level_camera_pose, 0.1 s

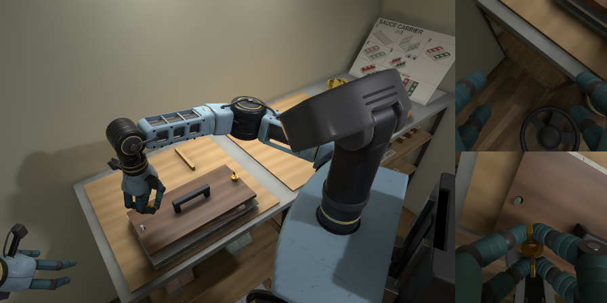R -227 601 508, 0 100 0, 49 0 87, 0, tips 19 -8 129, 19 7 130, -19 9 130, -19 -5 130. L -425 623 357, 16 82 55, 96 0 -27, 80, tips 19 48 131, 19 -48 131, -19 -48 131, -19 47 131. Base. Camera 1562, -2 64 77, 100 4 0
R443650377500600500549500587000t500500500i500500500m500500500r500500500 L394656339516582555596500473080t500500500i500500500m500500500r500500500 B500500500

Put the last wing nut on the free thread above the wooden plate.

R444650377500600500549500587000t500514493i500470479m500471481r500524485 L394655339516582555596500473080i500501500m500501500 B508518500
